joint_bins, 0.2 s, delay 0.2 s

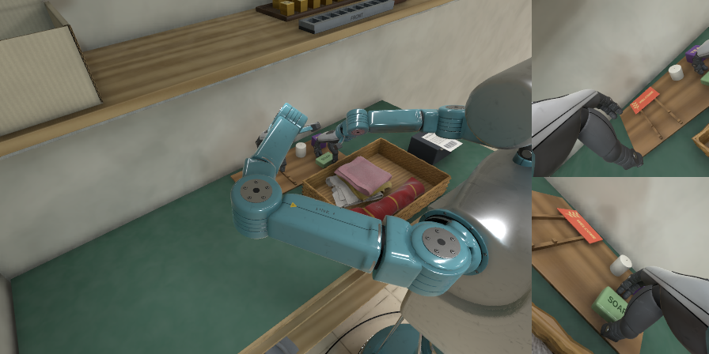R joints 82 16 -80 70 42 -65 55, 658 -66 29, 0 0 -100, 100 9 0, 60, tips 15 9 125, 21 84 125, 4 84 125. L joints 106 41 -92 96 63 -72 60, 615 193 173, 0 0 -100, -100 -1 0, 77, tips 15 -1 125, 21 -93 126, 4 -93 125. Torso joints 251. Base. Camera -44 610 794, 65 -38 -66, -55 -84 -6

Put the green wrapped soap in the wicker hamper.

128 128 128 128 128 128 128 136 128 131 128 128 124 128 128 124 128 128 128 128 128 128 128 128 205 128 128 128 128 128 128 128 128 128 128 128 128 128
